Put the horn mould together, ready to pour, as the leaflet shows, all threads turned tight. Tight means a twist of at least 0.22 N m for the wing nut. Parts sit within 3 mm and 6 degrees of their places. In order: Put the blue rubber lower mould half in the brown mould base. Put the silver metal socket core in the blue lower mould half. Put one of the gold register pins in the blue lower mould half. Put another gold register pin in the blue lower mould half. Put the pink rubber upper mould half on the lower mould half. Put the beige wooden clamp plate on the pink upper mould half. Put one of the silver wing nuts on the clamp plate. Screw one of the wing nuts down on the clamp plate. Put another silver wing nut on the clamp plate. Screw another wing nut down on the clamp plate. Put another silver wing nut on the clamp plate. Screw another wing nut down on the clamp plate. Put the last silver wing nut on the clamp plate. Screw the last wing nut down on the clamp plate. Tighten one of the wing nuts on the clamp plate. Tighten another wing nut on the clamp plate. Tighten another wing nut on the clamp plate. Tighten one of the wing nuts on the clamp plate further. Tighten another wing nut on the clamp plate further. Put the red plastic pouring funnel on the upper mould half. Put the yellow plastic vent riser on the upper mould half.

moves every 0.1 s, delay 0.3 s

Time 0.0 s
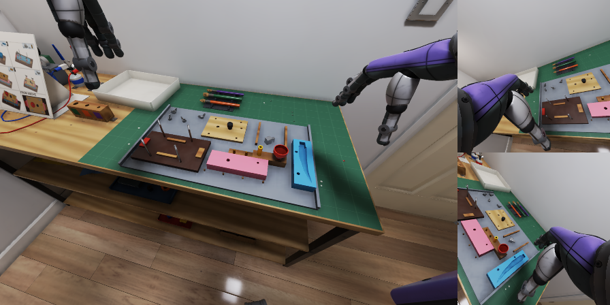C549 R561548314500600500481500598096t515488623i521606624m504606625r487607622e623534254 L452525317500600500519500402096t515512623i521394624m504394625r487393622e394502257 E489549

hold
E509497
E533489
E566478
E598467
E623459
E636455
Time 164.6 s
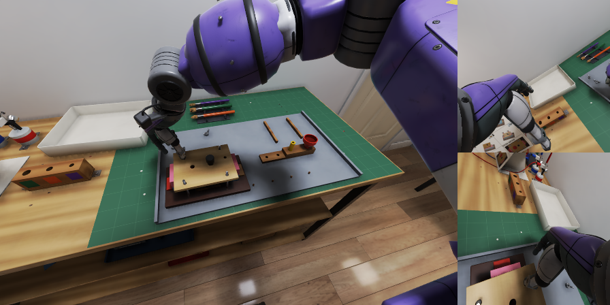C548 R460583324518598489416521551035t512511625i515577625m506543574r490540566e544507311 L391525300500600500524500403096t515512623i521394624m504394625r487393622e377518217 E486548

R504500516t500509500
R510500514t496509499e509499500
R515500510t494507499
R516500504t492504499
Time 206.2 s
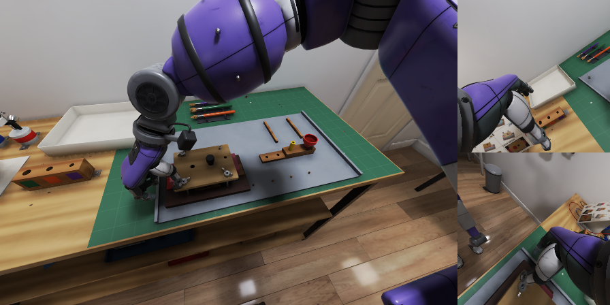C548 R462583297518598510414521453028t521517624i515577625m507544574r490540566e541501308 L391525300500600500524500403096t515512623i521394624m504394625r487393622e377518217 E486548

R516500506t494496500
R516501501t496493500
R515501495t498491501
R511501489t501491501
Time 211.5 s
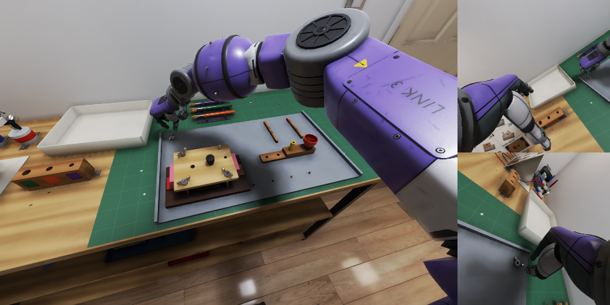C548 R448592363499596526401495514005t515533625i516561626m507544574r490541566e533522312 L391525300500600500524500403096t515512623i521394624m504394625r487393622e377518217 E486548

R500510500
R501504500
hold
R500500500
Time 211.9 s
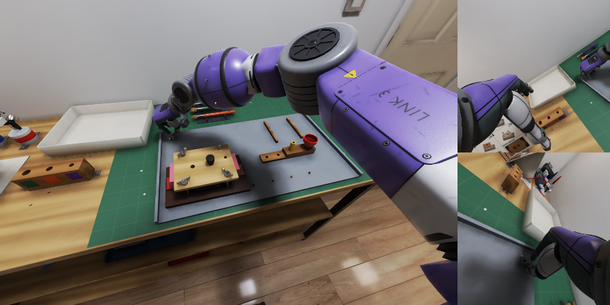C548 R448598363499596526401495515005t515533625i516561626m507544574r490541566e531526312 L391525300500600500524500403096t515512623i521394624m504394625r487393622e377518217 E486548

Rt500502500i500497500
Rt500506500i501494500
Ri501494500
Rt500506500i501493500
Rt500505500i501495500
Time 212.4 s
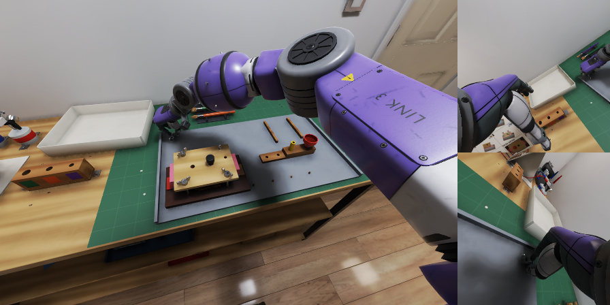C548 R448599363499596526401495515004t515533625i516560626m507544574r490541566e531527312 L391525300500600500524500403096t515512623i521394624m504394625r487393622e377518217 E486548

Ri500497499
Rt500505498i500494498
Rt501510496i501491496m500500497r500500497
Rt502514495i502490496
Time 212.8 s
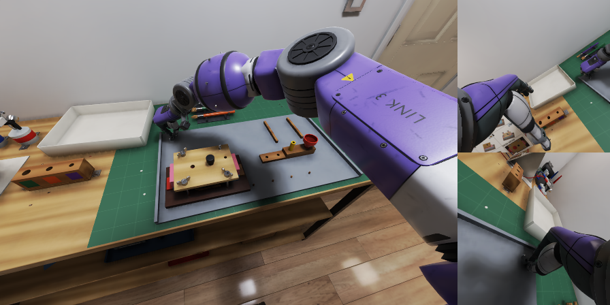C548 R448599363499596526401495515000t515538625i517554626m507544574r490541566e531527312 L391525300500600500524500403096t515512623i521394624m504394625r487393622e377518217 E486548

Rt502515494m500500497r500500497
R500496500t502513495i501493497m500500497r500500497
R500489500i501493497m500500497
R501479500i501493497m500500497r500500497
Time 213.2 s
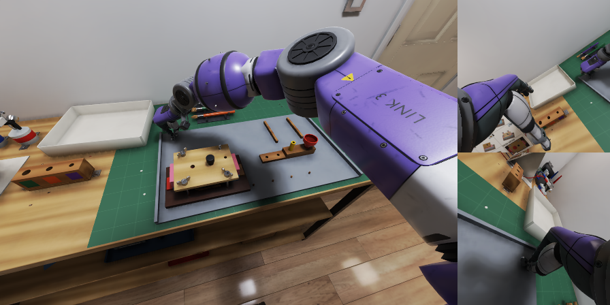C548 R448599363499596526401495515000t515537625i517550625m507544572r490541564e531527312 L391525300500600500524500403096t515512623i521394624m504394625r487393622e377518217 E486548

R502472498500501500500
R510466493500506500500i501494497m500500497r500501497e515467499
R522465487500512500500e525459497
R530472481500516501500e531458494
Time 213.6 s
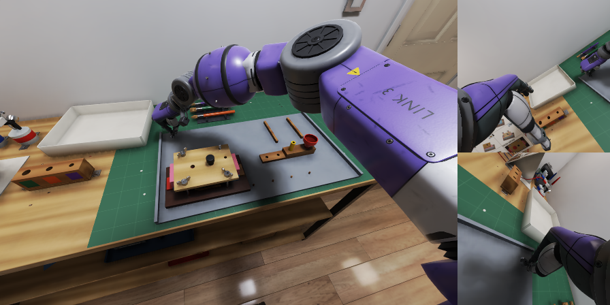C548 R448595363499596527401495515000t515537625i517550625m507544568r490541561e532524312 L391525300500600500524500403096t515512623i521394624m504394625r487393622e377518217 E486548

R533485478499518501500m500500497r500501498e530470494
R533491478499519501500e532485496
R532493478500519501500e531493497
R533492478500519501500e527491495
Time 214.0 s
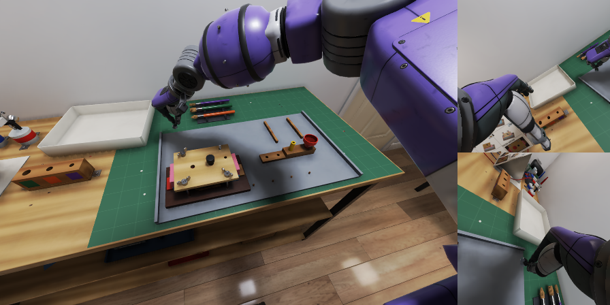C548 R457581358502596527405494530000t515537625i517550625m507544565r490542558e542508311 L391525300500600500524500403096t515512623i521394624m504394625r487393622e377518217 E486548

R533491478500520500500
R533493479500519500500
R533493479500519500500
R533493478499519500500t503514495i501494497m500501500r500501500e520498495
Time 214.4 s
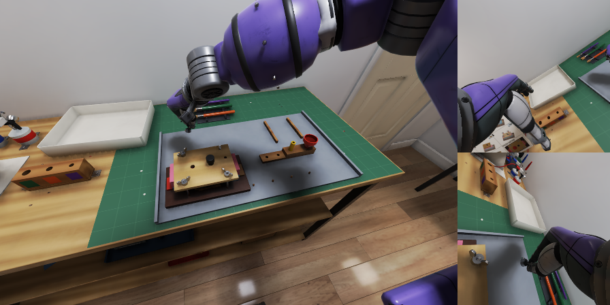C548 R471577348508596526417492555000t515537625i517550625m507544563r490542556e556502308 L391525300500600500524500403096t515512623i521394624m504394625r487393622e377518217 E486548

R533493478500519500500e519502496
R528499482500516500500
R520505488499512499500
R511506494499507499500
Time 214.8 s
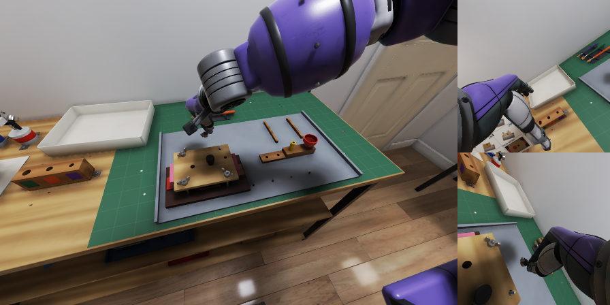C548 R486574338514596523436491576000t515537625i517550625m507544563r490543556e565500306 L391525300500600500524500403096t515512623i521394624m504394625r487393622e377518217 E486548

R504503497
hold
hold
R499503501499500497500
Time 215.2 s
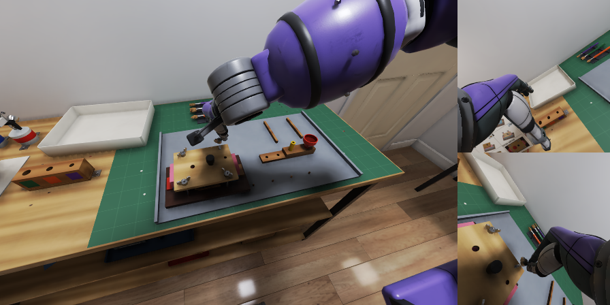C548 R495574332517596521451490587000t515537625i517550625m507545563r490543556e570501305 L391525300500600500524500403096t515512623i521394624m504394625r487393622e377518217 E486548

R498505501498501495500
R498506500498501496500
R499505500
R500505500
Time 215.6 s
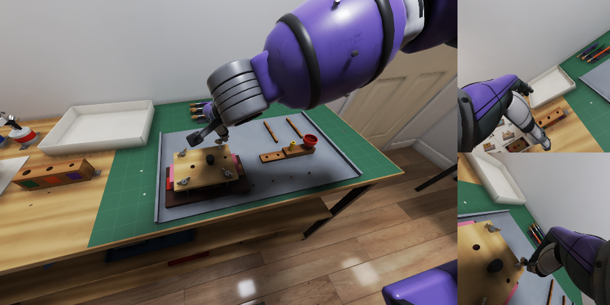C548 R495575332519596520451492587000t515537625i517550625m507545563r490543556e569501305 L391525300500600500524500403096t515512623i521394624m504394625r487393622e377518217 E486548

R500506500
R500504500t503515495i501495497
hold
hold
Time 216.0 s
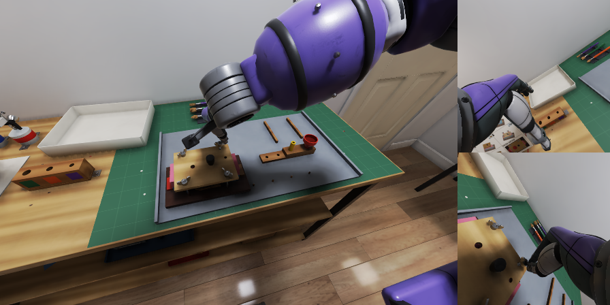C548 R495577332523596518452495587000t515537625i517550625m507545563r490543556e566502306 L391525300500600500524500403096t515512623i521394624m504394625r487393622e377518217 E486548

R500502500
R500505500
hold
hold
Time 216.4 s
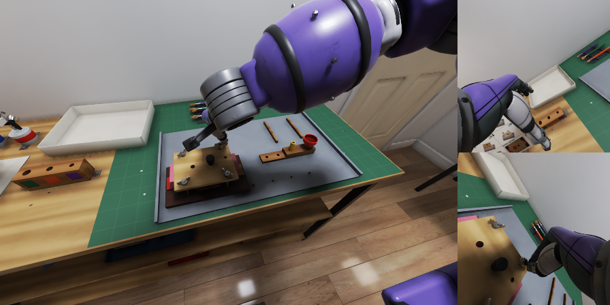C548 R495578332523596518451495587000t515537625i517550625m507545563r490543556e566502307 L391525300500600500524500403096t515512623i521394624m504394625r487393622e377518217 E486548

hold
Rt502508498i501498499
Rt500499500i500501500
hold
Rt500499500i499502501
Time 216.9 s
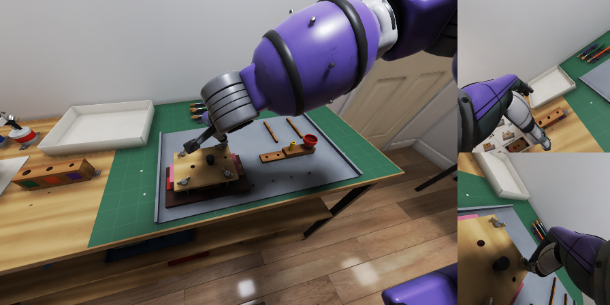C548 R495579332523596518451495587000t515537625i517550625m507545563r490543556e566503307 L391525300500600500524500403096t515512623i521394624m504394625r487393622e377518217 E486548

Rt500499500i499503501
Rt500498499i499504501
Rt500492499i498513500m500499504r500498504
Rt500488500i498517500m500498507r500499505
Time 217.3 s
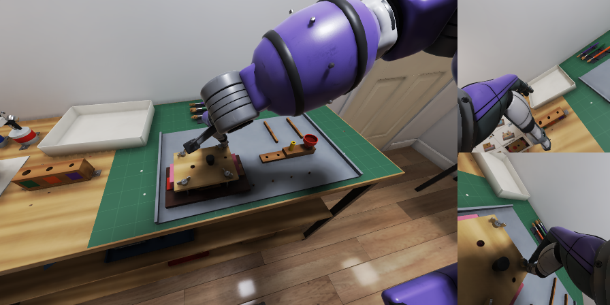C548 R495579332523596518451495587000t515535625i517551625m507545563r490543556e566503307 L391525300500600500524500403096t515512623i521394624m504394625r487393622e377518217 E486548

Rt500484500i498520499m500498508r500499505
Rt500485500i499516499m500500504r500499505
Rt500491500m500501504r500499504
Rt500497500m500500502r500499504
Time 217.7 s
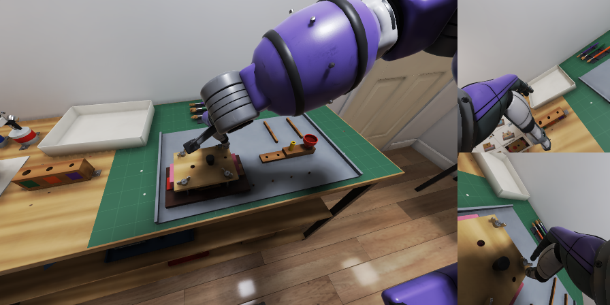C548 R495579332523596518451495587013t515526624i515564626m507543568r490542560e566503307 L391525300500600500524500403096t515512623i521394624m504394625r487393622e377518217 E486548

Rt500502500m500500503
hold
hold
Ri501500500
hold
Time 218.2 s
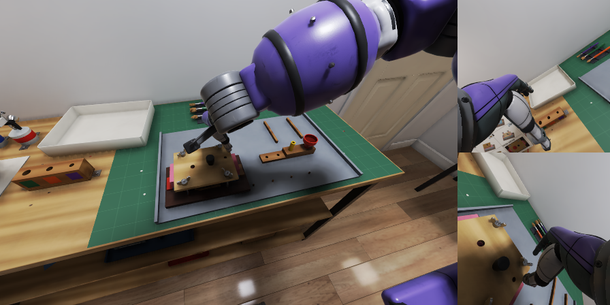C548 R495579332523596518451495587029t515516624i514576625m507543573r490541566e566503307 L391525300500600500524500403096t515512623i521394624m504394625r487393622e377518217 E486548

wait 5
R499501500497500501500
R496502501492500503500
R494504502487501505500
R493506503482502506500e507504500
R493506504481502507500
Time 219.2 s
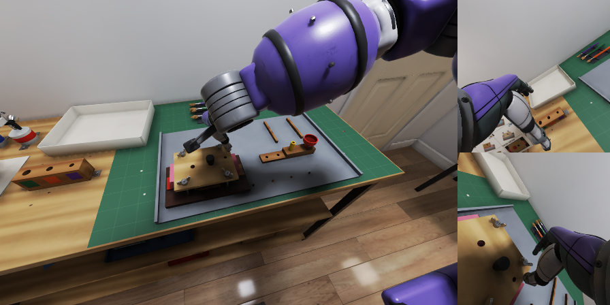C548 R495579332522596516451496587028t515517624i515576625m507543574r490541566e566503307 L391525300500600500524500403096t515512623i521394624m504394625r487393622e377518217 E486548

R494504505484501506500
R497503504488501505500
R499501501
hold
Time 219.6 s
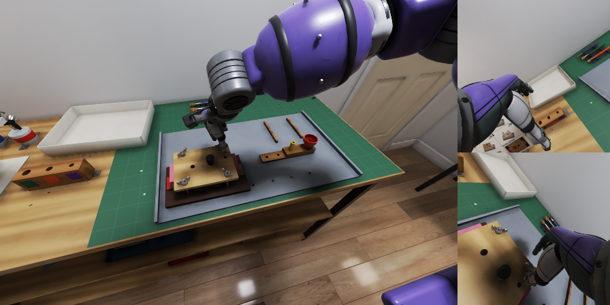C548 R492582332514599493453513587028t515517624i515576625m507543574r490541566e568506307 L391525300500600500524500403096t515512623i521394624m504394625r487393622e377518217 E486548

hold
hold
R494501500
R488501501
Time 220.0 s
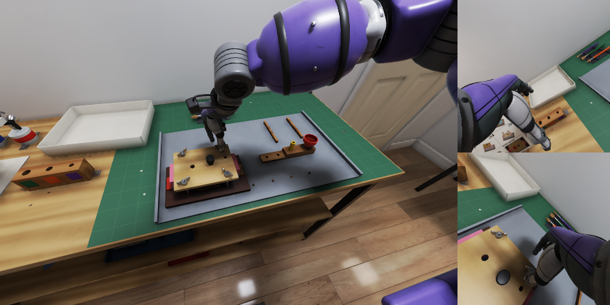C548 R491582333510598482453520586028t515517624i515576625m507543574r490541566e569508308 L391525300500600500524500403096t515512623i521394624m504394625r487393622e377518217 E486548

R487500506
R490500511
R495500514
R500500515500500500500t502505500
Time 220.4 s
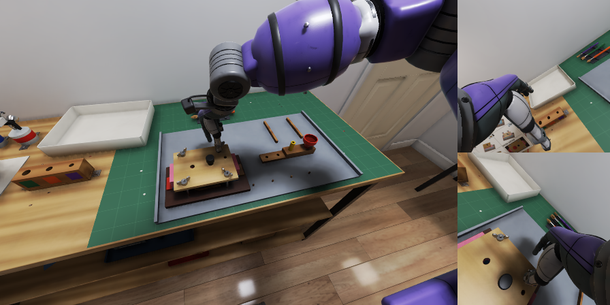C548 R489582333510598482453520586028t515517624i515576625m507543574r490541566e567508308 L391524300500600500524500403096t515512623i521394624m504394625r487393622e377518217 E486548

R505500514
R510500512t499506499e508499498
R515500507t497506499e510498497
R517500502t496504499
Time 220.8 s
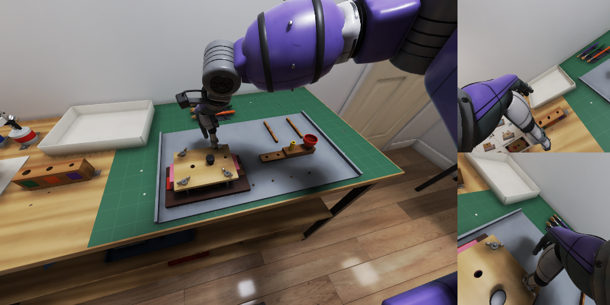C548 R486582337510598482453520586032t516513625i515576625m507543574r490541566e564509310 L391525300500600500524500403096t515512623i521394624m504394625r487393622e377518217 E486548

R516501495t495502500
R513501490t494499500
R508501487t495496500
R502501485t497494500
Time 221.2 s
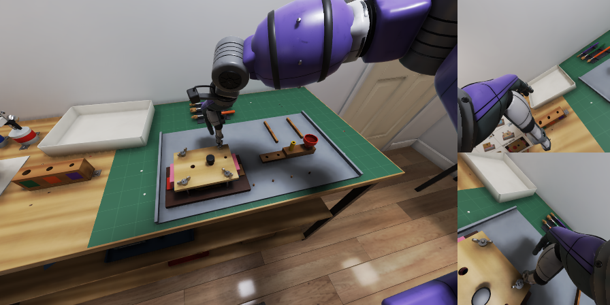C548 R491582341510598482453520586024t518521624i515576625m507543574r490541566e568509308 L391525300500600500524500403096t515512623i521394624m504394625r487393622e377518217 E486548

R496500485t499493501
R491500488t501493501
R487500492t502494501
R484500497t504495501
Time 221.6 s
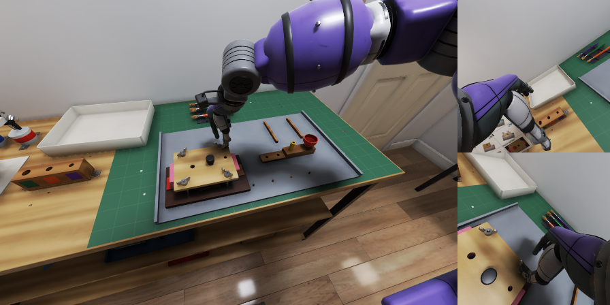C548 R494583337510598482453520586022t512523623i515576625m507543574r490541566e572509307 L391525300500600500524500403096t515512623i521394624m504394625r487393622e377518217 E486548

R485500504e484499504
R487500508t506500500e486498503
R491500513t506503500
R497500515t505506500
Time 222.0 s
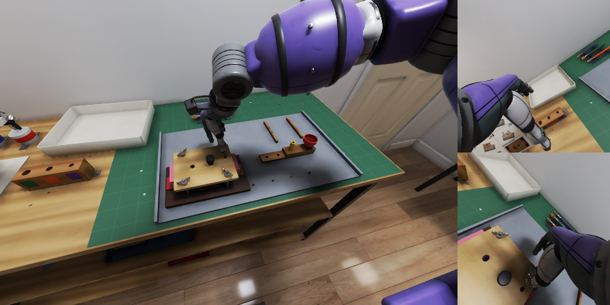C548 R490583333510598482453521586030t510515624i515576625m507543574r490541566e568509308 L391524300500600500524500403096t515512623i521394624m504394625r487393622e377518217 E486548

R503500515t504508500
R508500514t501509500
R512500510t498509499
R515501505t496507499
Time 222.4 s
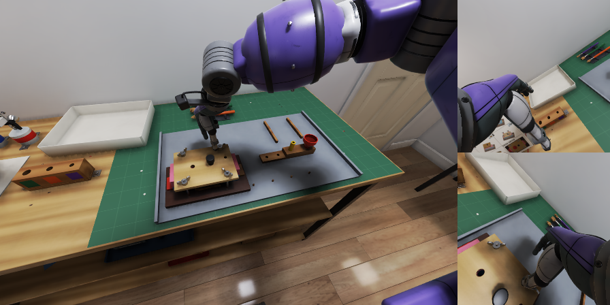C548 R486583337510598482453521586035t516510625i515576625m507543574r490541566e564509309 L391525300500600500524500403096t515512623i521394624m504394625r487393622e377518217 E486548

R516501499t494505499
R515501493t493502500
R511501489t493498500
R506501485t495495500e507497497
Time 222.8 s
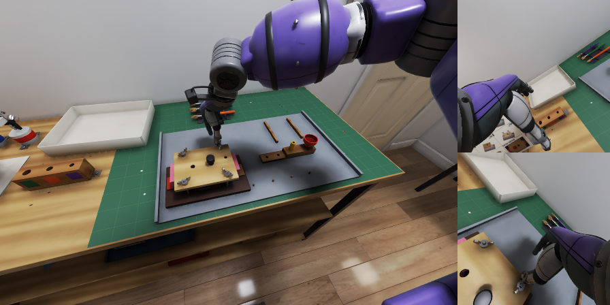C548 R490583341510598482453521586025t521520624i515576625m507543574r490541566e567510309 L391525300500600500524500403096t515512623i521394624m504394625r487393622e377518217 E486548

R500501484t496493501e502495498
R494500486t499492501e496496500
R489500490t501493501e492498502
R486500494t503494501e489498503
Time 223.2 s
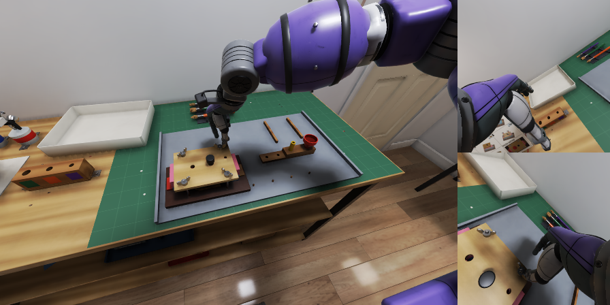C548 R494583337510598482453520586021t513524623i515576625m507543574r490541566e572509307 L391525300500600500524500403096t515512623i521394624m504394625r487393622e377518217 E486548

R485500500t504495500
R485500505t506498500
R489500511
R493500514t506504500
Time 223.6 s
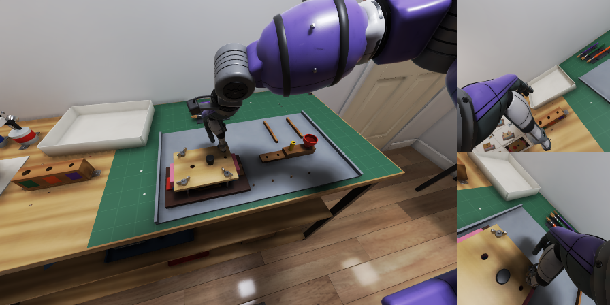C548 R491583333510598482453521586028t510517624i515576625m507543574r490541566e569508308 L391524300500600500524500403096t515512623i521394624m504394625r487393622e377518217 E486548

R499500515t505506500
R505500515t503508500
R511500512t500509500
R514500508t497509500
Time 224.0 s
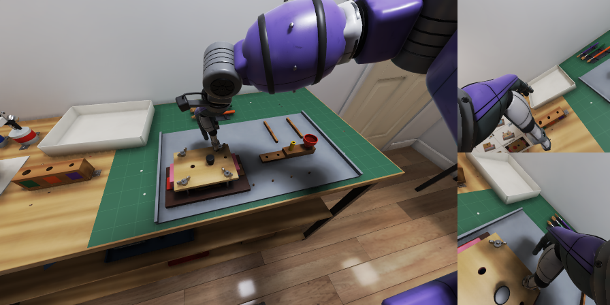C548 R486583336510598482453521586035t515510624i515576625m507543574r490541566e564509309 L391525300500600500524500403096t515512623i521394624m504394625r487393622e377518217 E486548

R516500502t495507500
R516500497t493504500e514496495
R513501491t492501500
R509501487t493497500
